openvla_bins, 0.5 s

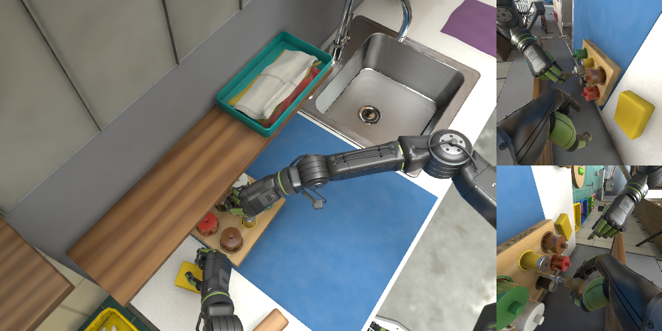R -31 79 975, -63 -12 76, -58 72 -37, 22, tips 15 28 124, 23 65 125, 6 65 125, -10 43 56, -22 41 51. L -119 233 901, -68 -6 73, -51 75 -42, 29, tips 15 -16 124, 15 -78 126, 6 -44 74, -10 -40 66, -22 -39 60. Base. Camera 1038, 0 -48 -88

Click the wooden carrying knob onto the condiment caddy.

128 130 128 147 134 125 18 128 128 128 128 128 128 128 128 128 128 128 128 128 128 128 128 128 128 128 128 128 78 128 128 128 128 128 128 128 128 128 128 128 128 128 128 128 128 128 128
